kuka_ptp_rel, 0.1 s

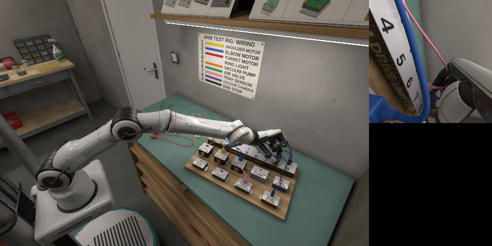R joints 24 55 56 -162 -12 107, 910 -394 65, 31 -68 -67, 92 39 4, 0, tips 21 53 154, 26 80 158, 9 64 89, -15 61 79, -32 59 72. Torso joints 479. Base. Camera 273 -674 731, 38 70 -60, 85 -52 -7

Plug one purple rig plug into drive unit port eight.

PTP_REL {A1 -0.06, A2 -0.03, A3 0.01, A4 -0.26, A5 0.00, A6 0.29}
